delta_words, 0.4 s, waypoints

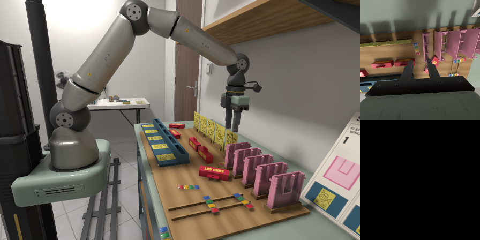R 199 194 652, 1 100 0, 31 0 -95, 36. Base. Camera 364, 1 26 97, 100 -3 0

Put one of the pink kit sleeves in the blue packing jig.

R right 29 down 34 near 15 tipleft 1 B500500500
